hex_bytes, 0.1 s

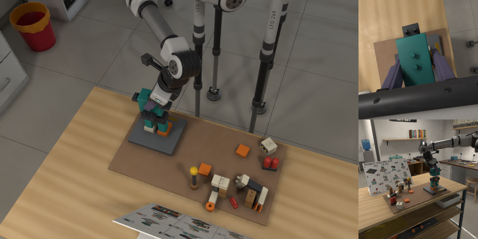R -122 832 644, -47 86 19, 36 -2 93, 47. Base. Camera 1025, -4 82 56, 100 5 0

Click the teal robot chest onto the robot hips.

7F17FD80C800800800A8E800800800
